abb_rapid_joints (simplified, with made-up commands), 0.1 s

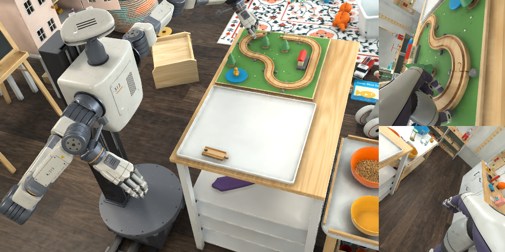R joints -29 80 74 132 92 -98 32, 356 -395 1073, 0 0 -100, 100 0 0, 96, tips 15 -12 123, 21 106 124, 4 106 125, -13 107 122, -28 104 102. L joints 95 89 -117 44 150 -65 -115, 403 764 829, 25 23 -94, -70 72 -1, 21, tips 15 -22 124, 15 -72 125, 6 -44 63, -10 -43 56, -22 -42 50. Torso joints 603. Base. Camera 920 -946 2069, -34 60 -72, 92 37 -13
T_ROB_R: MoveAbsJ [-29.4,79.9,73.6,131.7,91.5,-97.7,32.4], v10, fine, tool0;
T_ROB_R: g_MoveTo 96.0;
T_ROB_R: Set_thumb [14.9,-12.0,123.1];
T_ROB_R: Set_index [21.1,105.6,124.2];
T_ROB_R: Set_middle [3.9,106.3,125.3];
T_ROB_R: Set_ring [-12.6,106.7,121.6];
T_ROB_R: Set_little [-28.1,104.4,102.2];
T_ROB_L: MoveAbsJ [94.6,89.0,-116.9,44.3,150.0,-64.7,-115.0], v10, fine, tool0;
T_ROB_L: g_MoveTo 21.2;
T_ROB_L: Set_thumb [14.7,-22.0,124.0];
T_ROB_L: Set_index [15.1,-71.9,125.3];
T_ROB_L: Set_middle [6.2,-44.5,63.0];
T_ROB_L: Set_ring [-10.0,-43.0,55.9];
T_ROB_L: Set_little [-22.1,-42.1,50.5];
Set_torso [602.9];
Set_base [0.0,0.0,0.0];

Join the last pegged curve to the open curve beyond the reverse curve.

T_ROB_L: MoveAbsJ [94.9,89.2,-116.6,44.5,149.3,-64.9,-114.6], v20, fine, tool0;
T_ROB_L: g_MoveTo 23.5;
T_ROB_L: Set_thumb [14.7,-20.0,124.0];
T_ROB_L: Set_index [15.1,-73.9,125.3];
T_ROB_L: Set_middle [6.3,-44.6,63.0];
T_ROB_L: Set_ring [-10.2,-42.9,55.8];
T_ROB_L: Set_little [-21.7,-42.1,50.4];
Set_base [0.0,-0.2,0.0];
